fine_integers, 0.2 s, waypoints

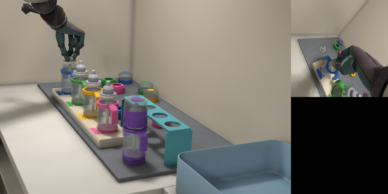R 542 206 965, 9 6 -99, 81 57 11, 9, tips 15 37 123, 23 59 125, 6 63 124, -10 42 59, -22 41 54. Base. Camera 102 -1340 1315, 41 87 -29, 91 -41 4
54241,20613,96477,14241,27348,1509,879,1529,3716,12342,2319,5863,12466,635,6327,12422,-1043,4166,5919,-2186,4073,5414,0,0,0

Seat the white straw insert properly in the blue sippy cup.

54323,20596,95627,14243,27334,1571,529,1619,3973,12276,2263,5647,12406,635,6271,12367,-968,4198,5846,-2075,4065,5380,-14,37,0
